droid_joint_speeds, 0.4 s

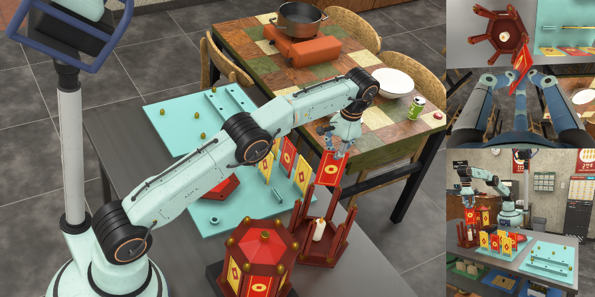R joints 0 50 31 1 95 -56, 657 -1 1153, -2 1 -100, 57 82 0, 0, tips 0 -10 146, 6 4 146, -6 4 146. Torso joints 312. Base. Camera -242 -743 2186, 40 60 -69, 87 -49 8

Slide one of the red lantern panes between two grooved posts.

[0.00, -0.04, 0.25, 0.00, -0.21, 0.00, 0.96, 0.000, 0.000, 0.000, 0.000, 0.000, 0.000, 0.000, 0.000, 0.000, 0.000, 0.000, 0.000, 0.000]
